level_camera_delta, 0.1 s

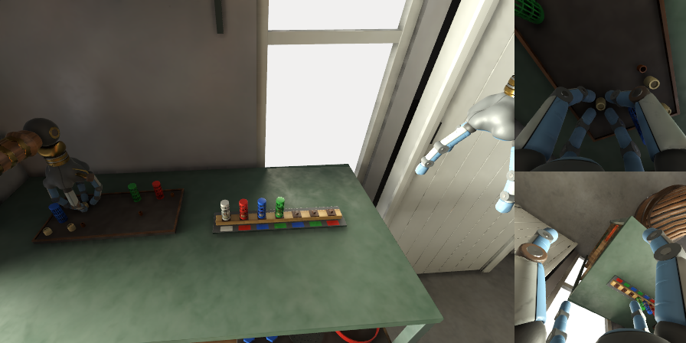R 498 348 457, 0 100 0, -99 0 10, 195, tips 0 -110 179, 109 0 179, 0 109 179, -109 0 179. L -619 627 637, 0 100 0, 43 -1 -90, 33, tips 0 26 179, 26 0 179, 0 -26 178, -26 0 179. Base. Camera 661, 0 61 79, 100 0 0

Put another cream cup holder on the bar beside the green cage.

R500500500500500500500r500500500 L500500500500500500492t500495500i495500500m500504500r505500500 B500500500
